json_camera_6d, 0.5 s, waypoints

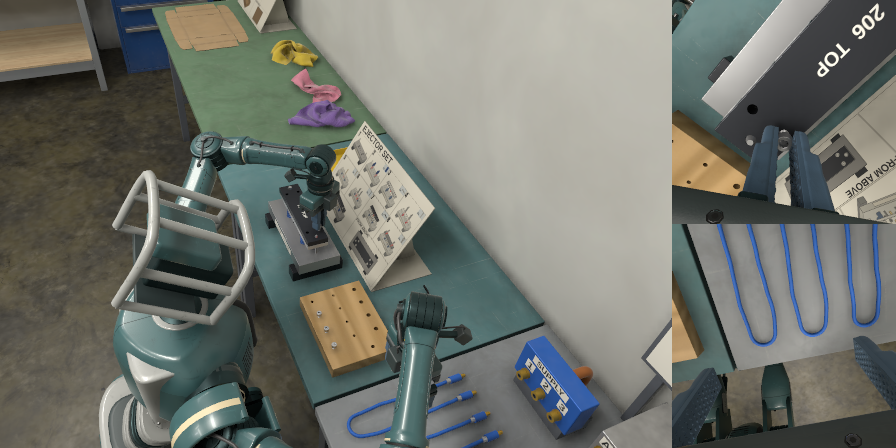R 131 294 1004, -5 73 69, 40 64 -66, 110. L -46 -2 1444, -5 73 68, 61 -52 60, 11. Base. Camera 1140, 5 -73 -68
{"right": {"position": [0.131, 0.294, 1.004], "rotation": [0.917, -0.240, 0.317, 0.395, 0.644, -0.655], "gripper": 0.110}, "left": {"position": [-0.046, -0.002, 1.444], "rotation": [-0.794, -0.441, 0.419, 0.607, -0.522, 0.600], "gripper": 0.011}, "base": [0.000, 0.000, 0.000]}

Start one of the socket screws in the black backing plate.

{"right": {"position": [0.131, 0.294, 1.004], "rotation": [0.917, -0.240, 0.317, 0.395, 0.644, -0.655], "gripper": 0.110}, "left": {"position": [-0.046, 0.002, 1.448], "rotation": [-0.794, -0.441, 0.419, 0.606, -0.522, 0.600], "gripper": 0.000}, "base": [0.000, 0.000, 0.000]}
